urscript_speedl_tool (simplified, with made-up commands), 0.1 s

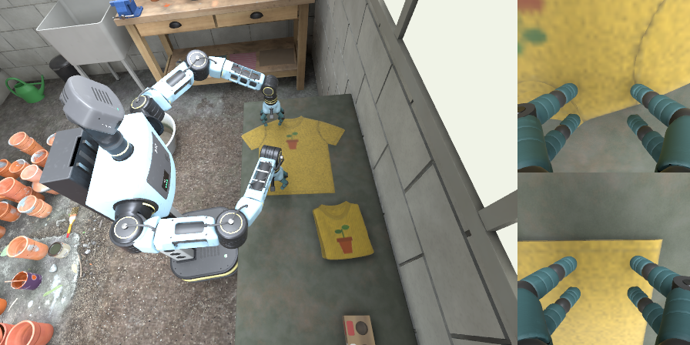R -39 959 496, 0 100 0, -100 0 1, 52, tips 19 -34 131, 19 34 131, -19 34 131, -19 -34 131. L -35 958 851, 0 100 0, -100 0 1, 52, tips 19 34 131, 19 -34 131, -19 -34 131, -19 34 131. Base. Camera 1805, -10 86 50, 99 11 0

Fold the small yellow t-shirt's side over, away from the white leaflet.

right: speedl(in_tool([0.000, -0.001, 0.031, 0.00, 0.00, 0.00]), a=5)
right: rq_move(136)
right: set_thumb([0.000, 0.000, 0.000])
right: set_index([0.000, 0.000, 0.000])
right: set_middle([0.000, 0.000, 0.000])
right: set_ring([0.000, 0.000, 0.000])
left: speedl(in_tool([0.000, -0.001, 0.022, 0.00, 0.00, 0.00]), a=5)
left: rq_move(137)
left: set_thumb([0.000, 0.000, 0.000])
left: set_index([0.000, 0.000, 0.000])
left: set_middle([0.000, 0.000, 0.000])
left: set_ring([0.000, 0.000, 0.000])
set_base([0.000, 0.000, 0.00])
